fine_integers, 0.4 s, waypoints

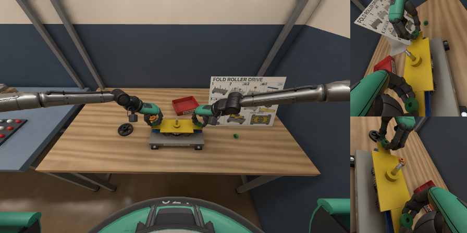R 461 -125 131, 0 -1 -100, 68 73 -1, 20, tips 14 30 124, 24 65 126, 5 65 125, -10 42 57, -22 41 51. L 466 106 131, 0 1 -100, -44 90 1, 20, tips 15 -29 124, 23 -64 125, 6 -63 125, -10 -42 57, -22 -42 51. Base. Head 0 47. Camera 90 0 606, 66 0 -75, 0 -100 0
46141,-12503,13093,11554,29179,-172,2019,1433,2988,12376,2378,6502,12570,530,6511,12521,-964,4170,5664,-2157,4110,5137,46610,10639,13144,7042,-30613,-174,1962,1532,-2888,12427,2339,-6401,12519,559,-6299,12531,-1034,-4179,5674,-2181,-4168,5130,0,0,0,6,8212

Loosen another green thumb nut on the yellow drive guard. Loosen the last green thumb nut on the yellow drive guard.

46255,-12495,12934,5977,30829,-186,516,1693,4483,11938,2289,5597,12270,574,5808,12237,-1064,4256,5576,-2137,4151,5090,46500,10745,13063,12647,-28753,-237,454,1706,-4633,11921,2274,-5650,12288,545,-5447,12218,-1057,-4199,5663,-2119,-4094,5181,-1,10,-5,6,8188
